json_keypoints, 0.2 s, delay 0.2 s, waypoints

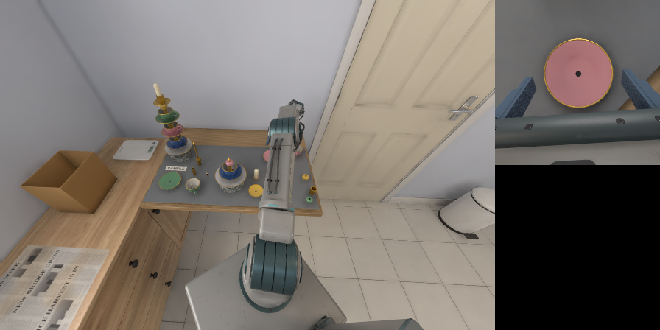R 532 -396 892, -11 49 -87, 97 23 1, 110. Base. Head -31 48. Camera -8 108 1552, 58 -35 -74, -52 -86 0
{"arm": {"points": [545.2, -453.8, 996.4, 469.5, -410.8, 891.4, 595.4, -380.3, 893.0]}, "base": [0.0, 0.0, 0.000], "head": [-0.541, 0.831]}

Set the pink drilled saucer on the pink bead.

{"arm": {"points": [545.4, -456.2, 984.6, 470.1, -413.4, 879.2, 596.1, -383.2, 881.1]}, "base": [1.0, 0.0, 0.001], "head": [-0.539, 0.831]}
